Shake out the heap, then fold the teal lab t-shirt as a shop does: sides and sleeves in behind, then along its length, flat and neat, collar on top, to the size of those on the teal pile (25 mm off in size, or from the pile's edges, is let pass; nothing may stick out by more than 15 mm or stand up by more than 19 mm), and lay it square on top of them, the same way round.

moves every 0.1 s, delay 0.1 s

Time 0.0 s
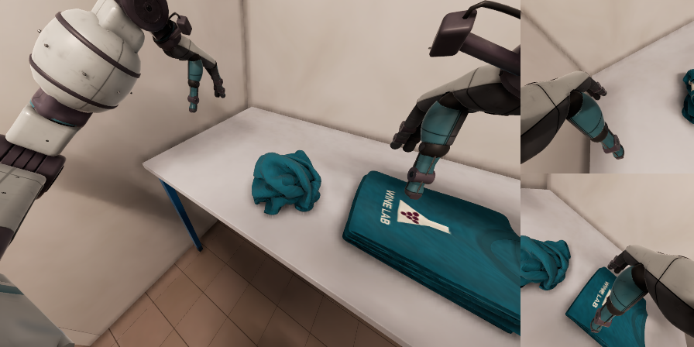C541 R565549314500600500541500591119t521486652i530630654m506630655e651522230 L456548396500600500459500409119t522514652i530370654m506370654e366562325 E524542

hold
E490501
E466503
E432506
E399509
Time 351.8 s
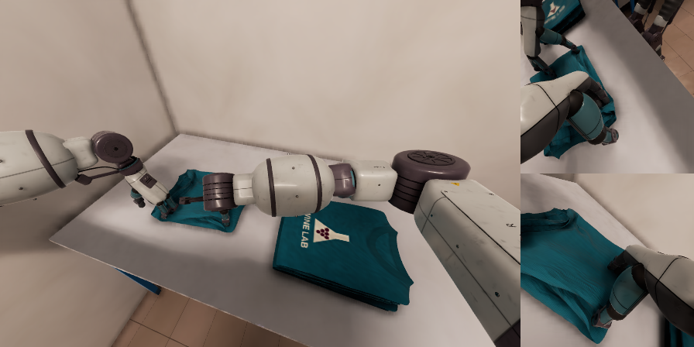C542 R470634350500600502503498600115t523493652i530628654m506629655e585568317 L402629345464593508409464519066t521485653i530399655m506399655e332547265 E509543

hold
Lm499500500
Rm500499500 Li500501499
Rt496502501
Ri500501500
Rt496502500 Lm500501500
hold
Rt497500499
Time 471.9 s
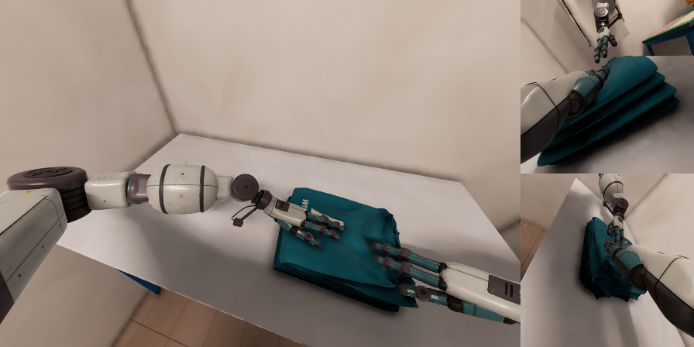C543 R595619278500598519424488564035t573628592i537677619m506690625e656498174 L533637323543589487415545527035t572372592i537323619m506311626e381578317 E509543

L500503500t501500500
L500503500
L500503500
L500503500
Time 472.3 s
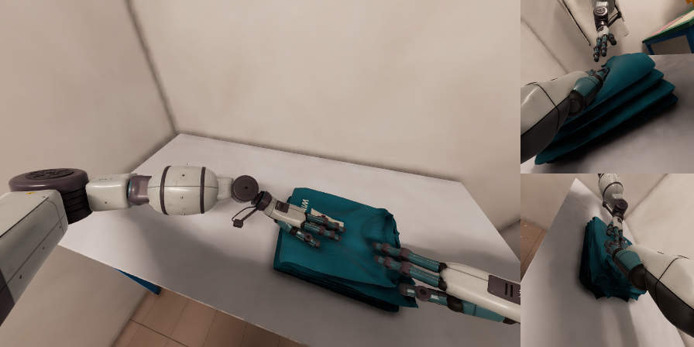C543 R595619278500598519424488564035t573628592i537677619m506690625e656498174 L533639323543589487415545526035t573372592i537323619m506311626e381579316 E509543

hold
Lt499500500
hold
R500501500
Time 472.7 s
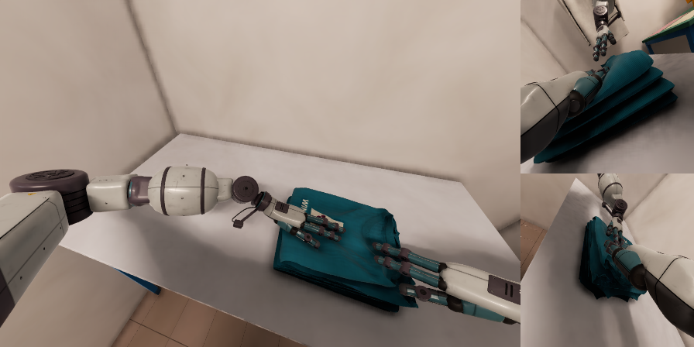C543 R595619278500598519424488564035t573628592i537677619m506690625e656498174 L533639323543589487415545526035t573372592i537323619m506311626e381580316 E509543

R500503500 L500502500
R500505500 L500503500
R501506500
R501506499 L500502500
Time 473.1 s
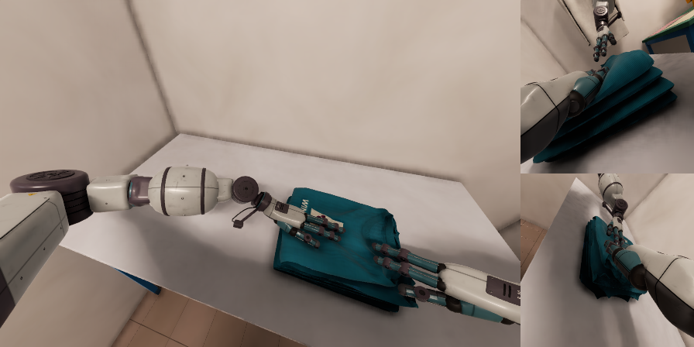C543 R595620278500598519424488564035t573628592i537677619m506690625e656498175 L533640323543589486415545526035t572372591i537323619m506310626e381580316 E509543

R500506499 L500503500
R499505500501500499500
R500506500
R500506500 L500503500t501500501
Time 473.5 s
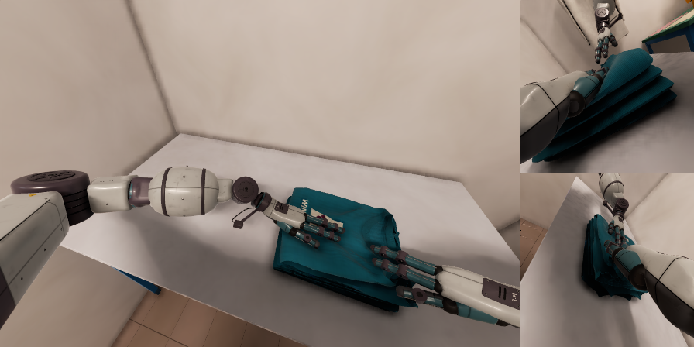C542 R595622278501598519424488564035t573628592i537677619m506690625e657499176 L533640323543589486415545526035t572372591i537322619m506310625e381581316 E509543

R500506500
R501505499 Li500501501
R501506499 L500503500t497500501m501501501
R500506500 Lt495499501
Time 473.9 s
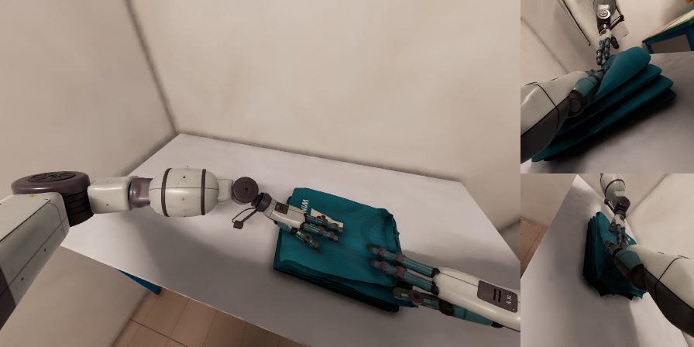C543 R595625277501598520424488564035t573628592i537677619m506690625e657499178 L533640323543589486415546526036t574372591i538322619m506310625e381581316 E509543

R500506500 Lt498500501
R500506500 L500503500t498500501
R500506500 Lt502501501m500502502
R500506500 Lt500501501i500502502
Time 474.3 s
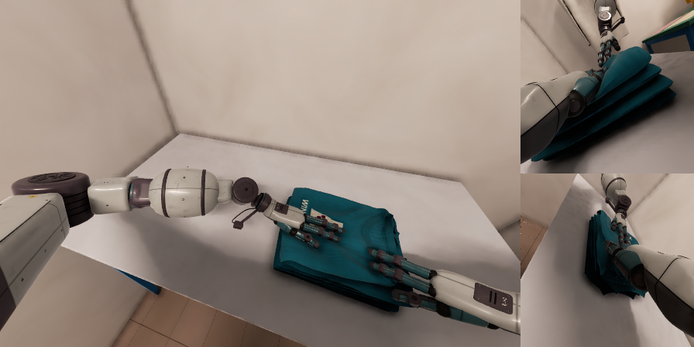C543 R595627277501598520424488564035t573628592i537677619m506690625e658500180 L533641323544589486415546526035t571371591i538322619m506310625e381581316 E509543

R501506500
R501506500 L500503500t501501501m500502503
R501506499
R500506499
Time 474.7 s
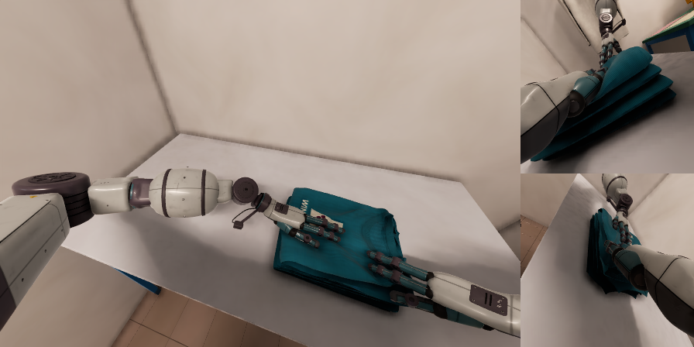C543 R595630277501598520424488564036t573628592i537677619m506690625e659501181 L533641323544589486415546526035t571372591i538323619m506310625e381581316 E509543

R501506500
R501499500i501499501 L500504500
Ri501498502m501499502 Li500502502
Ri501498503 Lt502501502
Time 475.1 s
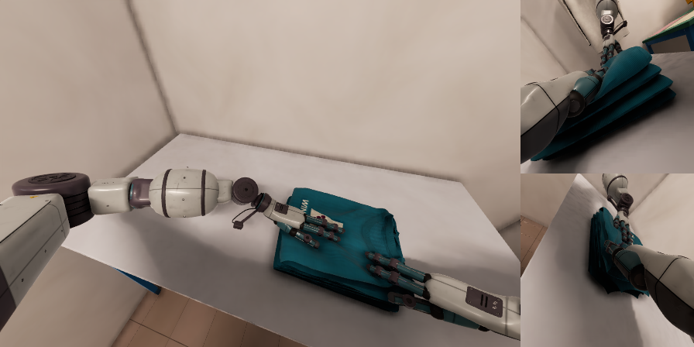C543 R595631277500598520424487564036t573628592i537679618m506690625e660503181 L533641323544589486415546526035t572372592i538323619m506310625e381582316 E509543

Rm500499501
L500503500m501503503
Lt498500501i499502503
R501500500m500500499 Lt498500501i499503504
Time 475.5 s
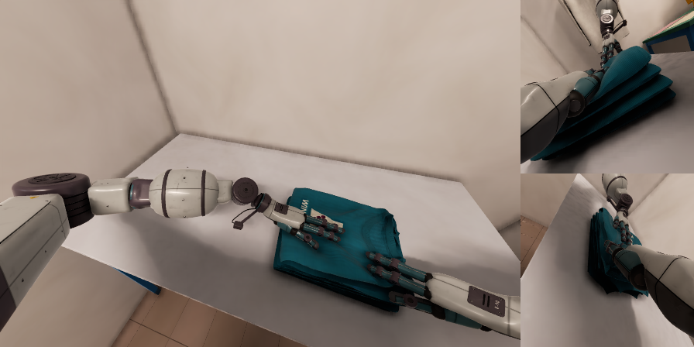C543 R595630277501598520424488564036t573628592i538678619m506689626e659502182 L533641323544589486415546526036t574373592i538323619m506310626e381582315 E509543

Lt502501501i499502503
Lt502501501
hold
Rm500500501 Lt500501501i500502502
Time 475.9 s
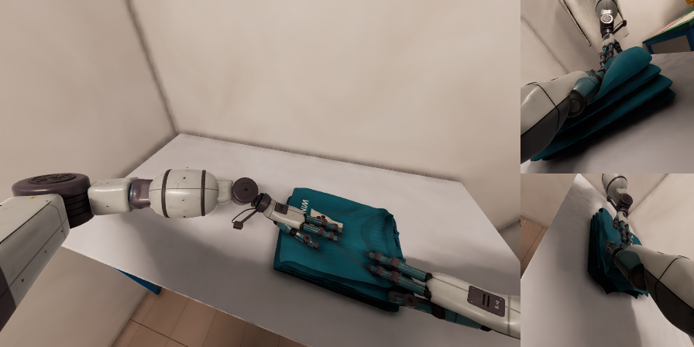C543 R595630277501598520424488564036t573628592i538678619m506690625e659502182 L533641323544589486415546526035t573372592i537323620m506311626e381582315 E509543

Ri501498502
Lt501501501
hold
Ri500499501
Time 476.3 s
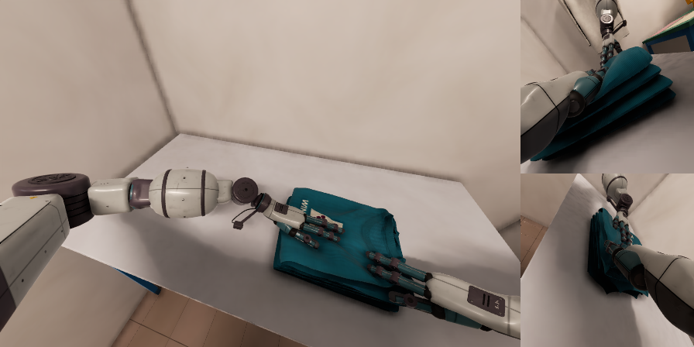C543 R595630277501598520424488564035t573628592i538677620m506690626e659502182 L533641323544589486415546526035t572372592i538323620m506311626e381582315 E509543

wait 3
Lt500501501
hold
Lm500502502
hold
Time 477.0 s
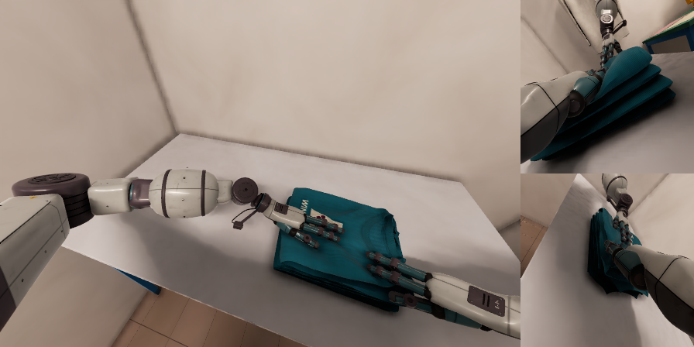C543 R595630277501598520424488564036t573628592i538677619m506690626e659502182 L533641323544589486415546526035t572372592i538323620m506311626e381582315 E509543

hold
Li500501502
hold
Lm500502503
Li500501501
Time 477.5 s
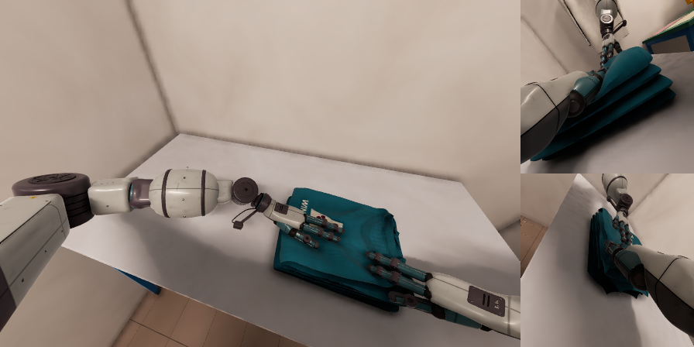C543 R595630277501598520424488564036t573628592i538677619m506690626e659502182 L533641323544589486415546526036t572372592i538322619m506310625e381582315 E509543

Li500502502
Li500502501
hold
hold
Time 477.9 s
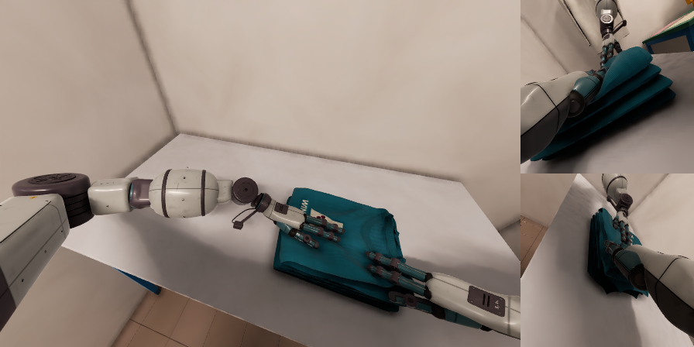C543 R595630277501598520424488564036t573628592i538677619m506690626e659502182 L533641323544589486415546526035t572372592i538323619m506310626e381582315 E509543

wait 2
Lt500500501
Lt499500501
Lt498500501i500502502
hold
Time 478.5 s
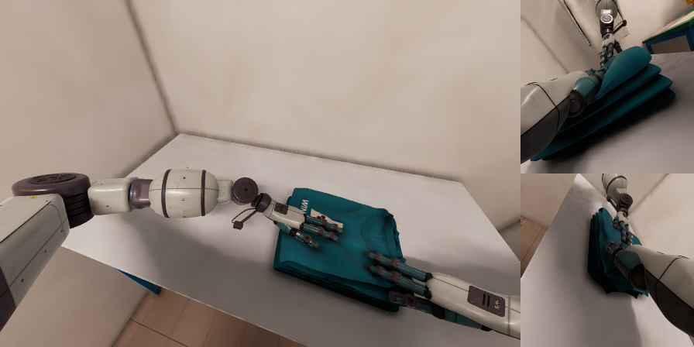C543 R595630277501598520424488564036t573628592i538677619m506690626e659502182 L533641323544589486415546526035t572372592i538323619m506310626e381582315 E509543

hold
hold
Ri500499502 Li500501503
Lt499500501m501503502
Lt498500501
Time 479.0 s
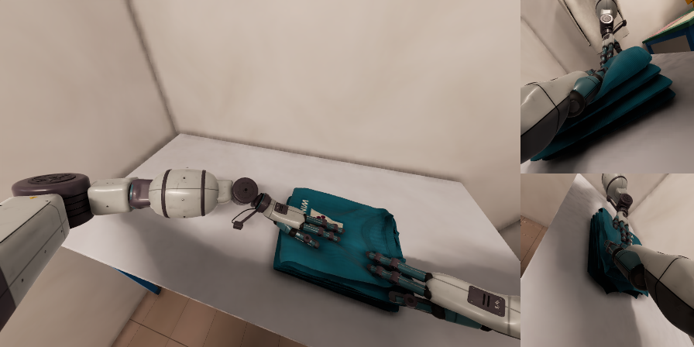C543 R595630277501598520424488564036t573628592i538678619m506690626e659502182 L533641323544589486415546526035t571372592i538322619m506310626e381582315 E509543

Ri500499500
Ri500498501 Lt497500501
Ri500499500 Lt498500501i500501501
hold
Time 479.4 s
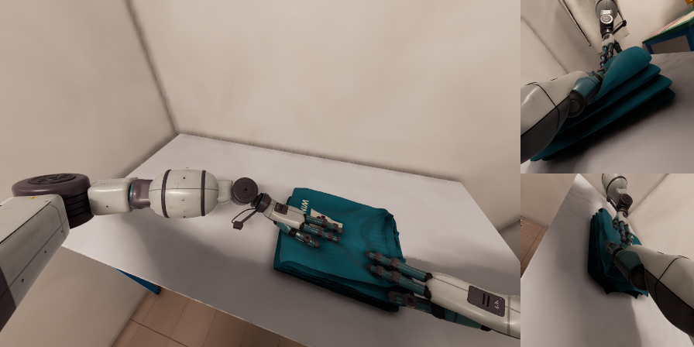C542 R595630277501598520424487564035t573628592i537677620m506690626e659502182 L533641323544589486415546526034t569371592i537323620m506311625e381582315 E509543

Lt498500501i500501500m500502503
Li500501499
Li501501499
Lt498500501i501501499
Li501501499m500501502
Lt498499501i501501498
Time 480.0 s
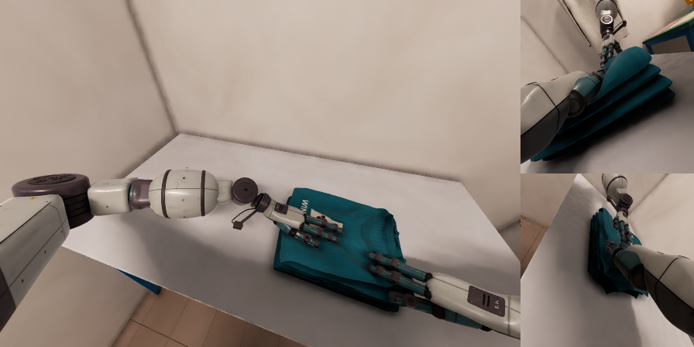C543 R595630277501598520424488564036t573628592i537677619m506690626e659502182 L533641323544588486415547526033t568371592i537324621m506311626e381582315 E509543

Ri500499502 Li501500496
Lt497499501i501498493
hold
Lt496500500
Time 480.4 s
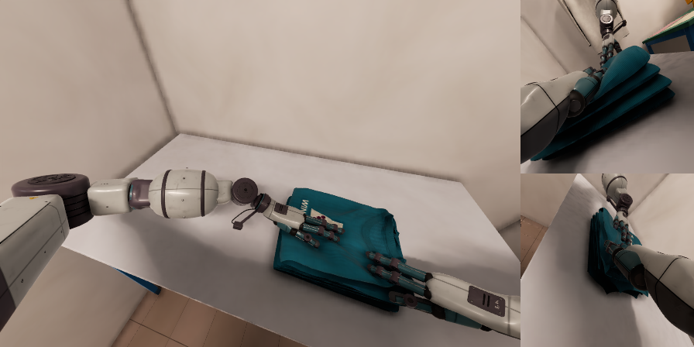C543 R595630277501598520424488564036t573628592i537677619m506690626e659502182 L533641323544589486415546526034t569371592i538322615m506310626e381582315 E509543

Lt497500500i500500503
L501504501i499501505
Li499502505
Lt501500501i499502504
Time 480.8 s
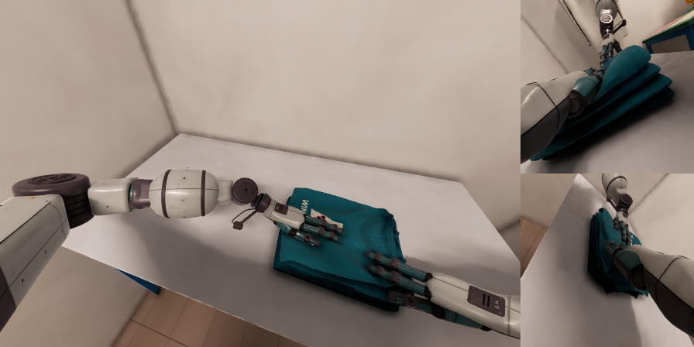C543 R595630277501598520424488564036t573628592i537677620m506690626e659502182 L533641323544589486415546526034t566370591i538321617m506310626e381582315 E509543

Lt503502501i500502503m500503502
Ri500499501 Lt500501501
Lt503502501i500502502
Li499502502
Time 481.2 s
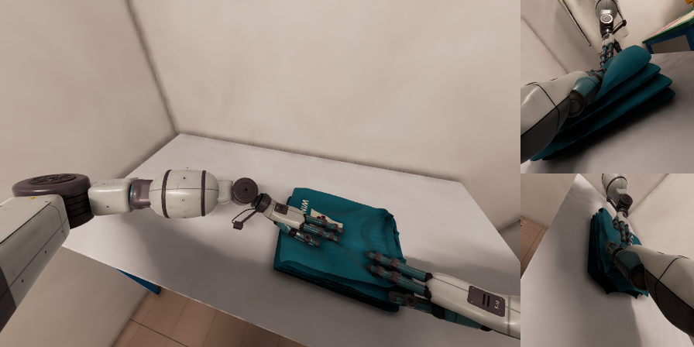C542 R595630277501598520424488564035t573628592i537677620m506690626e659502182 L533641323544589486415546526034t567370591i538322619m506310625e381582315 E509543

L500503500501500501500t502501501
R503500499 Li499502502
R505500498i500499500 L500504500
R507500496 Lt500501501i499502502m500503503
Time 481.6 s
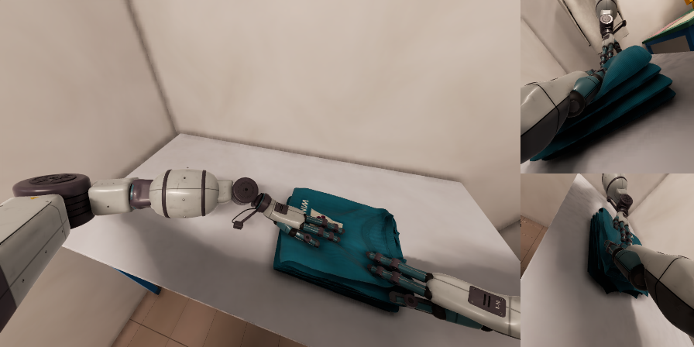C543 R595630277501598520424488564036t573628592i537677619m506690626e659502181 L533641323544589485415546526034t568371592i538322619m506310625e381582315 E509543

R508500494
R509500493i501499501 Lt500501501
R510500492 Lt499500501m500502504
R510500492i501499502 Li499502503
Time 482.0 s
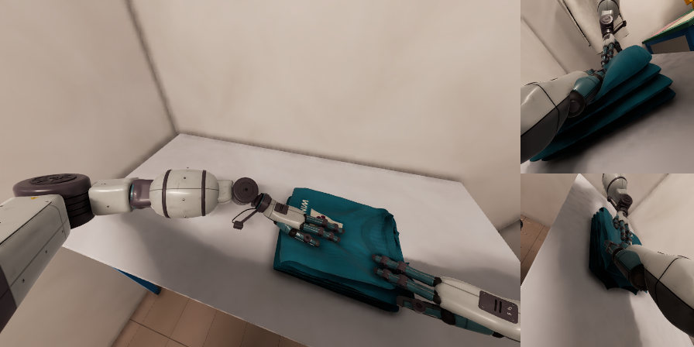C543 R598630274501598520424488564036t573628592i538677618m506690626e658505174 L533641323544589485415546526034t567371592i538323619m506311625e381582315 E509543

R510500492 Lt499500501
R510501492i500498503 Lt500501501
R511501492 Lm500503503
R511501492
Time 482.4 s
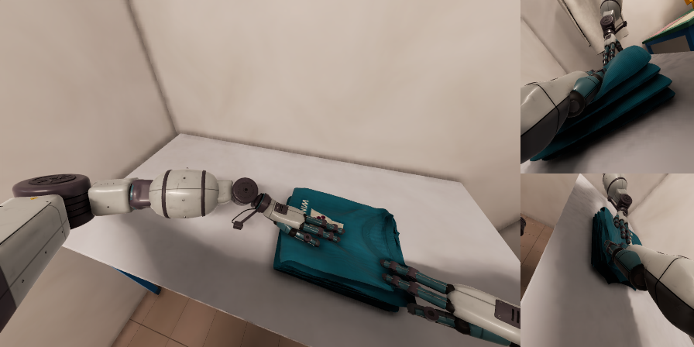C542 R602630271501598520424488564036t573628592i538678619m506690626e657508166 L533641323544588486416547526034t566370592i537322619m506310626e381582315 E509543

R511501493499501500500i499498503 Lt499500501
R510501492 Lt501501501
R510501492
R510501492 Lt500500501
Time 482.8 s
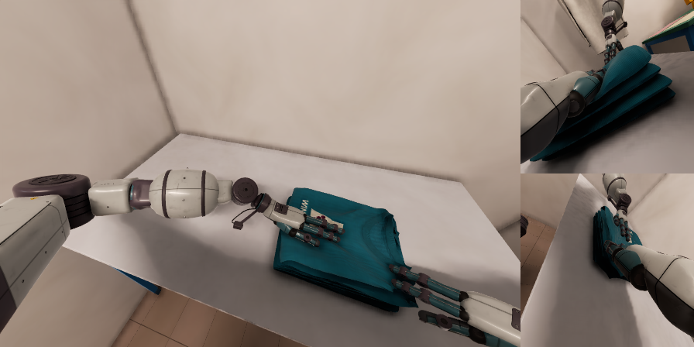C543 R606630268501598520425488564036t573628592i537678619m506690626e654509159 L533641323544588486416547526034t566371592i537323620m506310626e381582315 E509543

R510501493 Lt501500501
R510501493i500498501 Lt499500501i500503502m500503502
R510500493 Lt500500501
R510500492i500501498 Lt499500500
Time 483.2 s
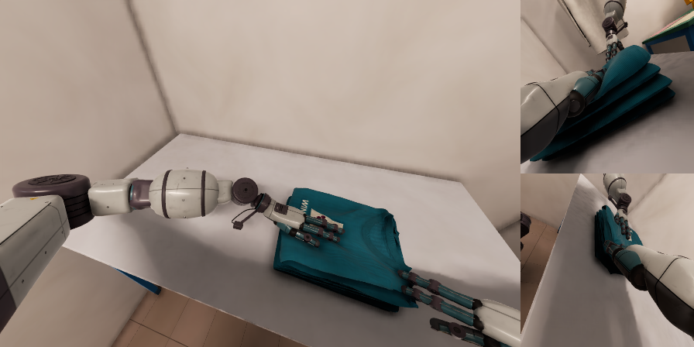C542 R610630265501598519424488564035t573628592i537675622m506690626e652510154 L533641323544588486416547526033t566370592i537323619m506311626e381583315 E509543

R509500492 Lt501501500m500502503
R509501492
R510501493i500501499
R510500493 Lt500500501i500502503
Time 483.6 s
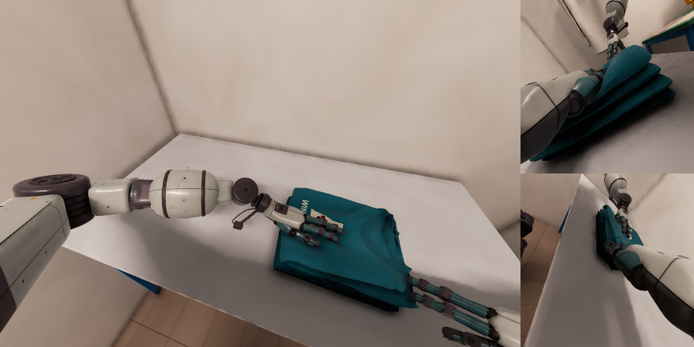C543 R614630261501598519424488564035t573628592i537677620m506690626e650511149 L533641323544589486415546526033t566370591i538323619m506310626e381582315 E509543

R510499493 Lt499500501
R509497493 Lt500500501
R509496494 Lt497500501
R509495495 Lt498500501
